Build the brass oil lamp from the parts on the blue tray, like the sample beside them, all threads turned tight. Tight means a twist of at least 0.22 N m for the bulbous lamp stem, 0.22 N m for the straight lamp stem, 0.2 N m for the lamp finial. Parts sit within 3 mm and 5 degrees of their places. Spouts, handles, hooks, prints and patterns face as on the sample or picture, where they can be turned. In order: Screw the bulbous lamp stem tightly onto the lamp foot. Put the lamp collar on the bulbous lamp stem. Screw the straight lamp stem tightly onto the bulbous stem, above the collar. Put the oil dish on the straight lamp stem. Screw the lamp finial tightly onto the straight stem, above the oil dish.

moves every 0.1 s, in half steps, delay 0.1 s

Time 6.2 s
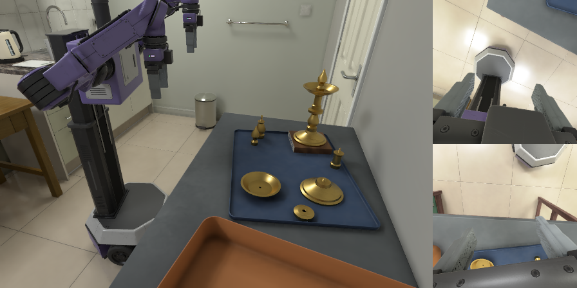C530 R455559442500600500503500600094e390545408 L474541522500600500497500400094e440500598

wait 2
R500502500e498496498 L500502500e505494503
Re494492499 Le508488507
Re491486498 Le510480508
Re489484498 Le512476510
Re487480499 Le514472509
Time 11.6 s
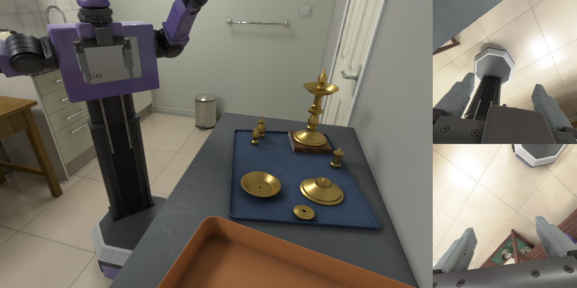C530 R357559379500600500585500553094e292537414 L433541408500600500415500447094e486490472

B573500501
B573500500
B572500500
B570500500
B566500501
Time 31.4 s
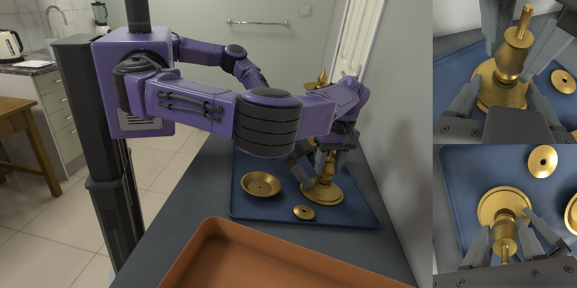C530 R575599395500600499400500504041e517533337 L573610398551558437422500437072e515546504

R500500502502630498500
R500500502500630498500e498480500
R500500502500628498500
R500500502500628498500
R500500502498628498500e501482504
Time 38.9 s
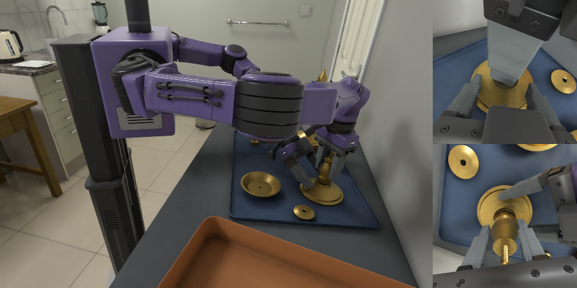C530 R576599395500600500469500595041e516528338 L573610398551558437422500437072e515546504

R500500500498628500500e502478508
R498500500498626500500
R498500500498626500500e502478510
R498500502500628500500
R498500502500628500500e502478510
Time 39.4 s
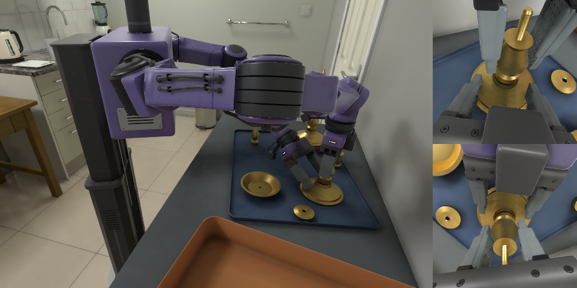C530 R576599395501600500563500578041e517523339 L573610398551558437422500437072e515546504

R498500502500604500500
R500500502500560500500
hold
hold
hold
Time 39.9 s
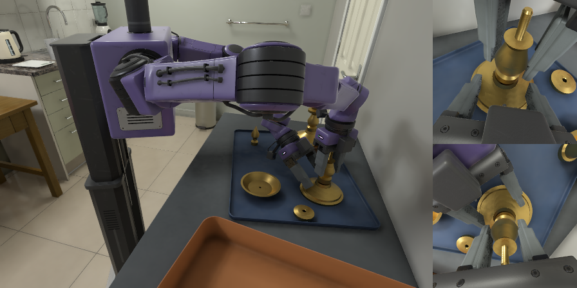C530 R575599395501600499595500532041e517519341 L573610398551558437422500437072e515546504

R500498502500502502510
hold
hold
R502502500500500500500
R502502498500476500500
R502502498500434500500e498516492
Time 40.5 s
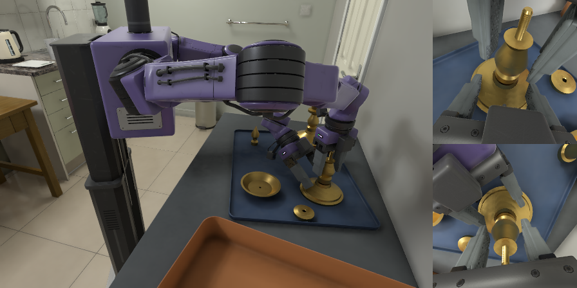C530 R575599396500600499595500531051e517519341 L573610398551558436422500437072e515546504

R502502500500396500500
R502502500500378502500e500526492
R502502500500374502500
R502502500500374502500e498526490
R502502500500374500500
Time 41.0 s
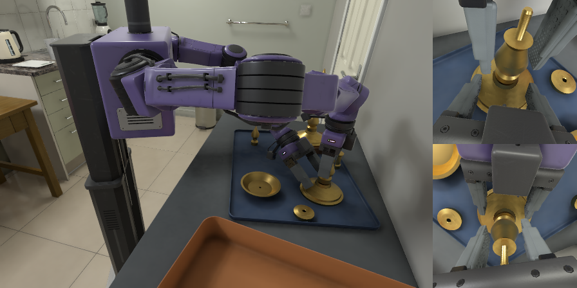C530 R575599396500600499549500587051e517523339 L573610398551558437422500437072e515546504

R502500500500374500500e498524492
R502500500500374500500
R500502500498374500500e499524494
R502502500498374500500
R502502500498376502500
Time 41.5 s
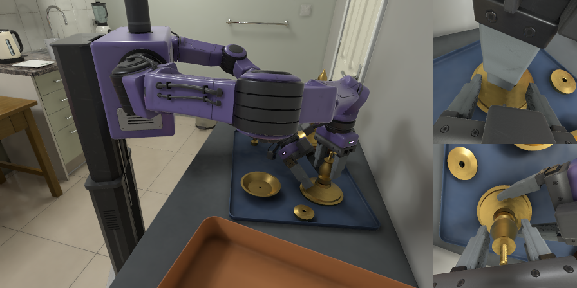C530 R575599396501600499444501583051e517529338 L573610398551558437422500437072e515546504

R502502500500376502500e499522496
R502502500500374502500
R502502498500374500500
R502502500500374500500e500518498
R502502500500374500500
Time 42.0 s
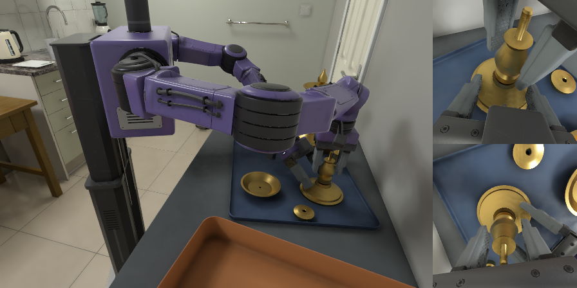C530 R575599396500600500400500508051e516533337 L573610398551558437422500437072e515546504

R502502500500374500500e498522498 Le500504498
R502500500500374500500
R500502500500374500500e500520500
R502502500498374500500
R502502498498374500500e498520498
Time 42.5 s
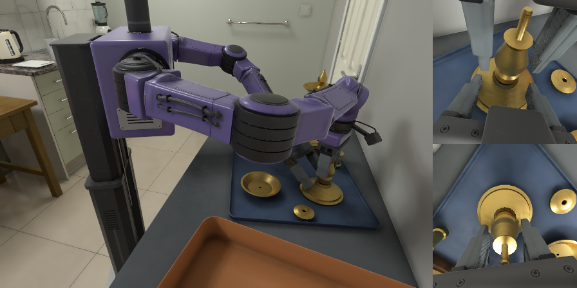C530 R575599396500600500439500420051e516537337 L573610398551558437422500437072e515547504

R502500500500374502500
R502502500500374502500e498524500
R502502500500398500500
R502502500500442500500
hold
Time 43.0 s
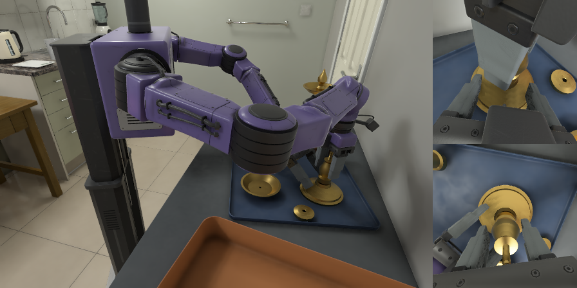C530 R575599396500600500536499407051e516541337 L573610398551558437422500437072e515546504

hold
R502502500500500500484
hold
hold
hold
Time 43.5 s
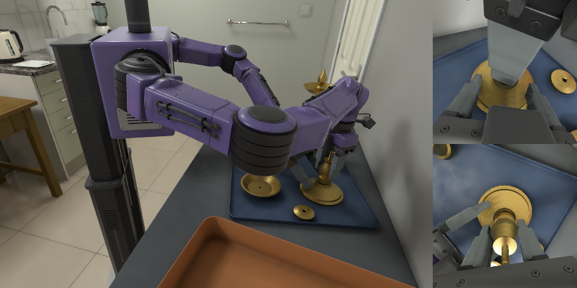C530 R575599395501600499540499408041e516541337 L573610398551558437422500437072e515546504

R500502502500524500500
R500502502500566500493
R500502502500604500500e502488502
R500502502502624500500
R500502502502628500500
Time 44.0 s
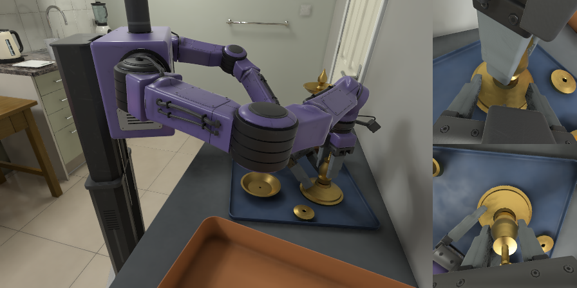C530 R575599395500600499508499400041e516540337 L573610398551558437422500437072e515546504

R500500500502628500500e500482498
R500500500502626500500
R500500500502626500500
R500500500502626498500e502484502
R500500500502628498500
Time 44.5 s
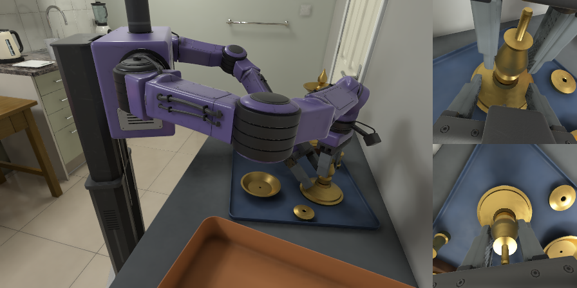C530 R575599395500600499420499440041e516535337 L573610398551558437422500437072e515546504

R500500500502628498500
R500500500502628498500e500484500
R500500500500626498500
R500500500500626498500
R500500500500626498500e498480500
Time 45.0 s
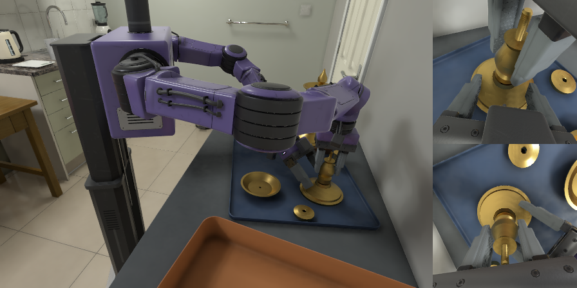C530 R575599395500600500406500535041e517532337 L573610398551558437422500437072e515546504

R500500500500626498500
R500500500500626498500e501482504
R500500500498628500500
R500500500498628500500e501480506
R500500500498628500500
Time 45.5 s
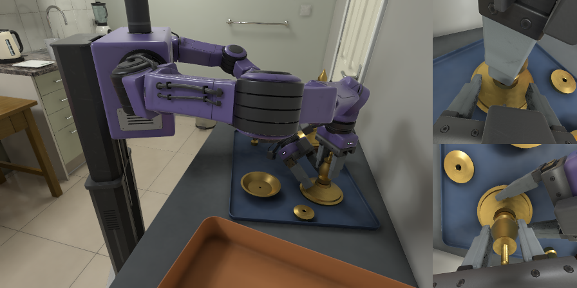C530 R575599395500600500479500598041e517527338 L573610398551558437422500437072e515546505

R500500500500626500500e501480506
R500500500500626500500
R500500500500626500500e502476510
R500500500500626500500
R500500502500602500500e502482510
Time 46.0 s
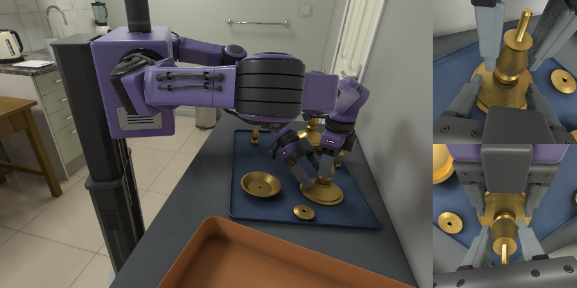C530 R575599395500600500571500570041e517522340 L573610398551558437422500437072e515546504

R500500502500560500500
hold
hold
hold
R500498502500500500510
